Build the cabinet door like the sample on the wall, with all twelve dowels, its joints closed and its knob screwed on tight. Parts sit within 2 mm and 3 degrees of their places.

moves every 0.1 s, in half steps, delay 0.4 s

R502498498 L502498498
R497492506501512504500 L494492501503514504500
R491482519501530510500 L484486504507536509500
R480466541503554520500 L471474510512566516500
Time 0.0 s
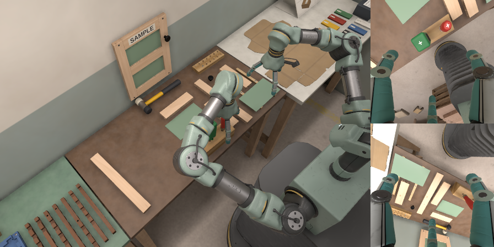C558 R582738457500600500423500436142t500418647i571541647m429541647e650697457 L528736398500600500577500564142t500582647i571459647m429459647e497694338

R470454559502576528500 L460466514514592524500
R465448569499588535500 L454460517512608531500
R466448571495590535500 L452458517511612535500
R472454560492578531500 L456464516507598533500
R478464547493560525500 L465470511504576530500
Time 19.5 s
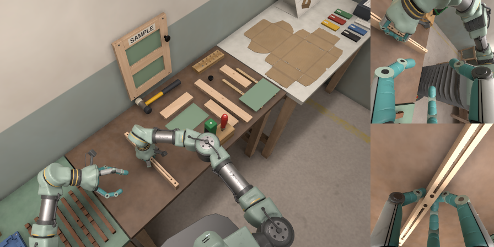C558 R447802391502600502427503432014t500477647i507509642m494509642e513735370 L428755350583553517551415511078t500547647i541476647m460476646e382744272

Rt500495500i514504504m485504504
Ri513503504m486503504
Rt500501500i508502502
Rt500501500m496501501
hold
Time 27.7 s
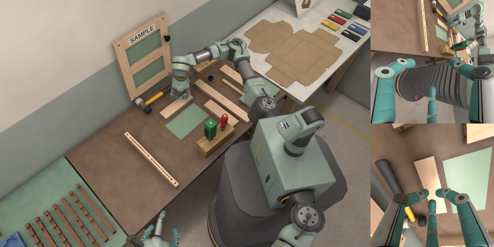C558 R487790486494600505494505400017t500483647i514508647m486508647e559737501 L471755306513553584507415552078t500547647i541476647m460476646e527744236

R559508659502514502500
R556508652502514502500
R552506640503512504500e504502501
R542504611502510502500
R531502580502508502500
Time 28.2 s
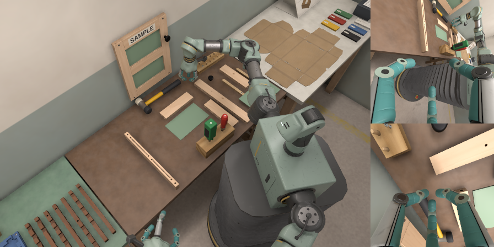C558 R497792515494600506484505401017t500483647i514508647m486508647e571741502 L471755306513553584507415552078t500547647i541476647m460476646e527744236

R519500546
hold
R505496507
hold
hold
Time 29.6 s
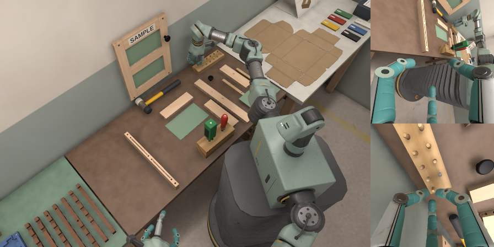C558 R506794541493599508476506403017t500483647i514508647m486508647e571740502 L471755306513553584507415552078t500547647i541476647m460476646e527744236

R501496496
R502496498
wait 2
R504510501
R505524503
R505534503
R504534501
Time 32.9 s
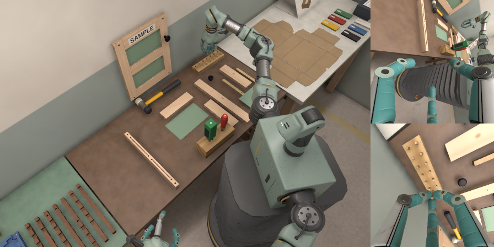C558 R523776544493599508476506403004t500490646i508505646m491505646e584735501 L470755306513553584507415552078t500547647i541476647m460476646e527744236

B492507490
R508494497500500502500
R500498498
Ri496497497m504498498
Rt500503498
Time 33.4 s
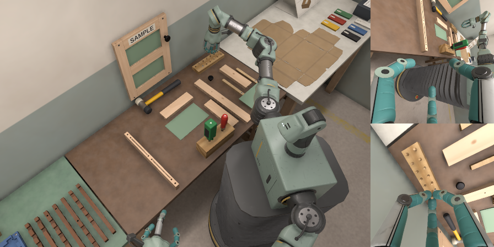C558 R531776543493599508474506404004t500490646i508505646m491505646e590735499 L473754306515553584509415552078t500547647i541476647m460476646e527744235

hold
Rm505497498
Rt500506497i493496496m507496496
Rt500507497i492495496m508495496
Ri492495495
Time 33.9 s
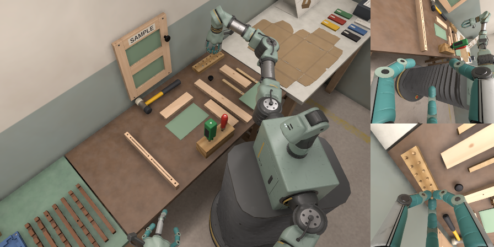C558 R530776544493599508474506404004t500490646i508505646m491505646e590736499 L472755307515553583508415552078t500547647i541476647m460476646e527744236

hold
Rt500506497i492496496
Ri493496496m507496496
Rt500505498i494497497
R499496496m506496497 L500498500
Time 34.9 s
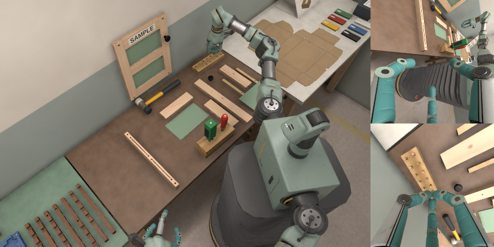C558 R529776542493599508475506403004t500490646i508505646m491505646e590736499 L471755308514553584509415552078t500547647i541476647m460476646e527744236

R393504382500478498500 L396534597495482511500
R390504378500476498500m504497498 L395534601498480512500
R388504376498476500500t500505498i494496497m506496497 L395534601496480513500
R388506374498476500500t500506497i493496496m507496496 L400532597498480512500
R390506374498476500500 L411528587497482510500
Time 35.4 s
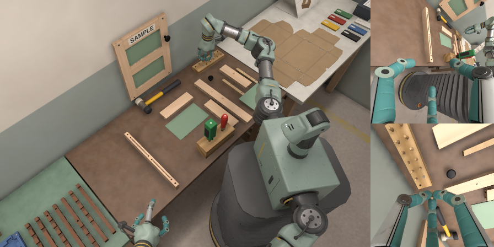C558 R513777526493600507486506401004t500490646i508505646m491505646e582736500 L456760322505555584508416554078t500547647i541476647m460476646e517746247

R390504374498476500500 L429522569497486508500
R388504376500476500500t500505498 L448514550497490506500
R388504376500476500500 L472506528
R388504376500476500500e370486466 L488502514e491494523
R388504376498478500500e369484458 L499498504500498502500e497502510
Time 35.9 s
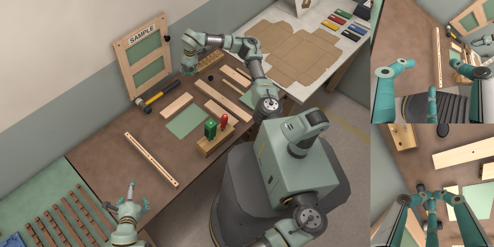C558 R490779501493600505503506400004t500490646i508505646m491505646e564734500 L436767340491556582507418557078t500547647i541476647m460476646e506747266

R390504376498478500500i494496497m506496497
R388504376500476500500i495497497m505497497
R388504376500476500500t500504498
R388504376500476500500
R388504376498476500500
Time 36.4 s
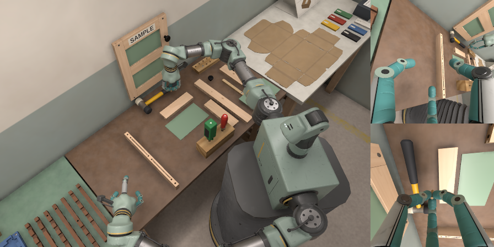C558 R468781477493600504518505402004t500490646i508505646m491505646e540732494 L432768344488557581507419558078t500547647i541476647m460476646e504747271

R390504374498476500500
R390506374500476500500
R390506376500476502500
R390506378500476502500
R402504391500478502500
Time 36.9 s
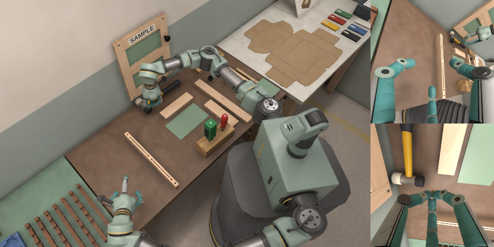C558 R445782453493600502534504406004t500490646i508505646m491505646e514730478 L432768344488557581507419558078t500547647i541476647m460476646e504747271

R416504405500480502500
R442514431
R463522455
R483522478
hold
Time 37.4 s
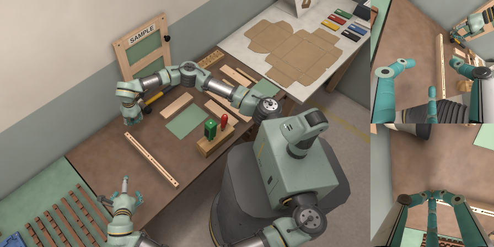C558 R424784430493600501549504413004t500490646i508505646m491505646e495730453 L432768344488557581507419558078t500547647i541476647m460476646e504747271

hold
hold
L504498497
hold
hold
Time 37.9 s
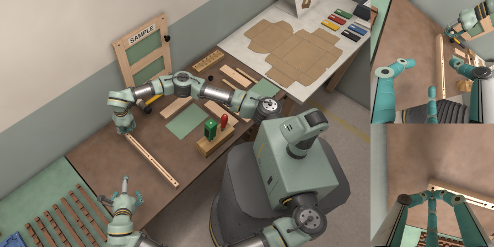C558 R418788425492600501551504414004t500490646i508505646m491505646e491732446 L432768344488557581507419558078t500547647i541476647m460476646e504747271

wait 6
R506496497 L503496495
hold
hold
hold
R504498499
hold
hold
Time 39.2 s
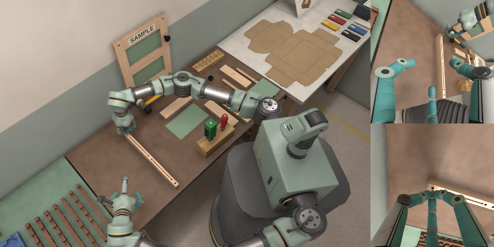C558 R419788425492600501551505414004t500490646i508505646m491505646e491732446 L432768343488557581507419558078t500547647i541476647m460476646e504747270

R502504498499498496500
R500510498501498492500
R500514498
R500516498
R502516498500500498500
R504516497
R506514499
R504512499
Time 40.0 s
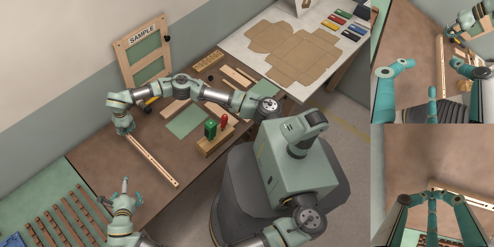C558 R418790425496600501552503415004t500490646i508505646m491505646e489732442 L432768343488557581507419558078t500547647i541476647m460476646e504747270

R504508499t500505498
Ri494496497m506496497
Rt500506497
Ri493496496
hold
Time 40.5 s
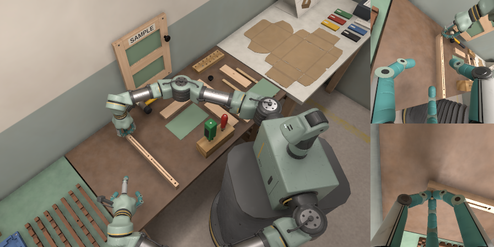C558 R418793424496600501552503415004t500490646i508505646m491505646e489734442 L432768343488557581507419558078t500547647i541476647m460476646e504747270

L504498499
hold
hold
Rm507495496
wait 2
Rt500503498i496498498m504498498
Rt500501500i499500500m500500501
Rt500498500i501501500m499501500
Rt500497500i502501500m497501500
Rt500496500i503502500m497502500
Rm497502500
Ri502501500m498501500
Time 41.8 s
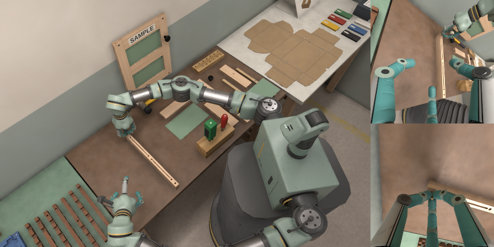C558 R418793425496600501552502415005t500490646i509505646m491505646e489734442 L432768343488557581507419558078t500547647i541476647m460476646e504747270

Rt500499500i502501500
R504484499t500498500i502501500m499501500
R504462499m499501500
R509442505500502500500
R520428513500504500500t500499501i501500501
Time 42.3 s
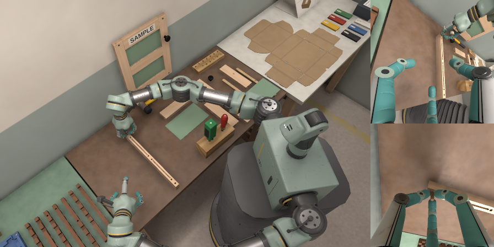C558 R418794425496600501552502415013t500486646i512507646m487507646e489734442 L432768343488557581507419558078t500547647i541476647m460476646e504747270

R545432532500508500500
R573442557500514500500
R600456581500520500500
R617464597500524500500
R624470604500524500500
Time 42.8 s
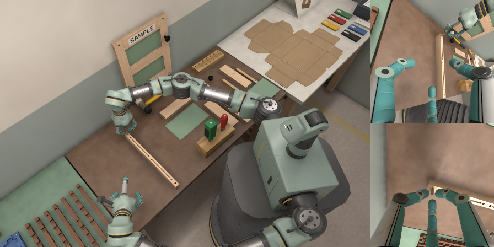C558 R420784426496600501551502414017t500483647i514508647m486508646e491729445 L432768343488557581507419558078t500547647i541476647m460476646e504747270

R626472608500526498500
R624478610500526498500
R621482612498526498500
R617488617500526498500
R614490621500526500500
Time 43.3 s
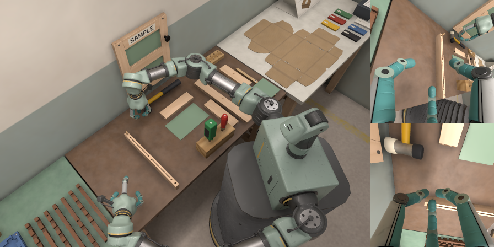C558 R441777445496600501537503407017t500483647i514508647m486508646e508726472 L432768344488557581507419558078t500547647i541476647m460476646e504747270

R614496621500526498500
R612500624500526498500
R610506624500526498500
R609512626500526500500
R605518627500526500500
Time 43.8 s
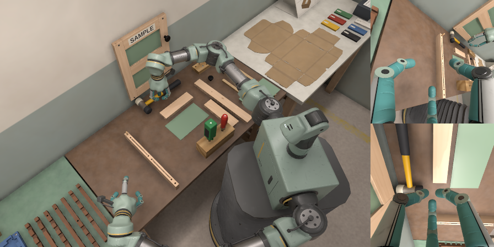C558 R466775471497600501518502402017t500483647i514508647m486508646e532728490 L432768343488557581507419558078t500547647i541476647m460476646e504747270

R603522627500526500500
R601528627500526500500
R601532627500526500500
R599536628502526500500
R599536630502526500500e569518504
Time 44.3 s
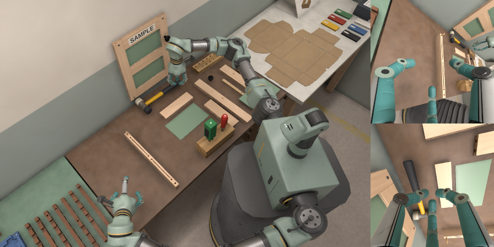C558 R486779497497600501500501400017t500483647i514508647m486508646e555734499 L432768343488557581507419558078t500547647i541476647m460476646e504747270

R599536630502526500500e559520502
R599538630500526500500
R594536624500524500500
R589534617500524500500
R576528598502520500500
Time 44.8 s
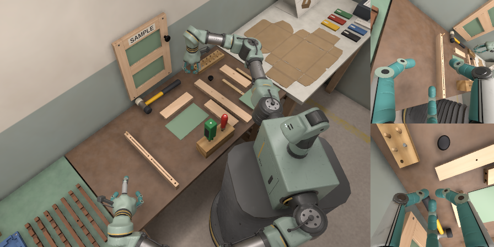C558 R503785520497600502484501401017t500483647i514508647m486508646e573738501 L432768343488557581507419558078t500547647i541476647m460476646e504747271

R559520575502516500500
R541512547502510500500
R524506525
hold
hold
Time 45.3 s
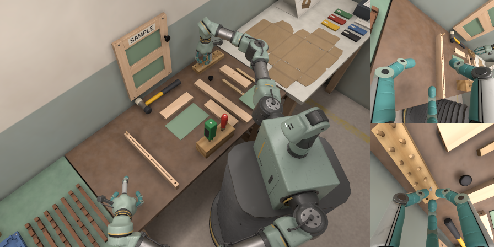C558 R520793542497600501469501405017t500483647i514508647m486508646e579739500 L432768343488557581507419558078t500547647i541476647m460476646e504747271

R502496500
hold
hold
hold
hold
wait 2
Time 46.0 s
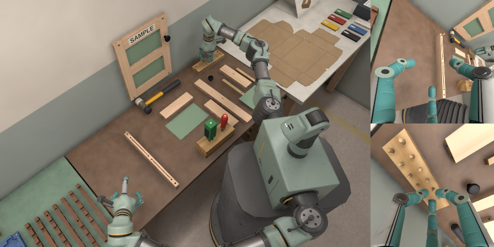C558 R522794546498600502467501406017t500483647i514508647m486508646e579739500 L432768343488557581507419558078t500547647i541476647m460476646e504747271

hold
R500496498
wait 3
R503512494
R503528492
R503538492e502520498
R501538496t500505500i496498500m503498501
R502526498t500506500i495497500
Rm504498500
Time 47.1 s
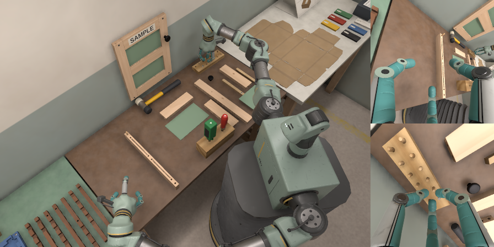C558 R522795546498600502467501406017t500483647i514508647m486508646e579740500 L432768343488557581507419558078t500547647i541476647m460476646e504747271

Rt500503499i495498498m504498498
R504494497t500507496i491495495m509495495
R502478498t500506497i492496496m507495496
R501454496
R496430488t500506498i492496496m508495496
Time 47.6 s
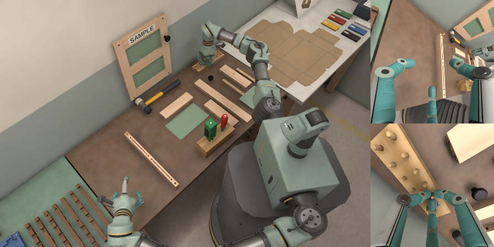C558 R522801545498600502467501406007t500489647i510505647m490506647e579742500 L432768343488557581507419558078t500547647i541476647m460476646e504747271

R488414475
R470414444500498500500i493496496m508496496
R451420410500496500500t500505498i494497497m506497497
R435426384500494500500t500503498i496497498m505498498e474486502
R427430371500492500500i497498498m504498498e462490501
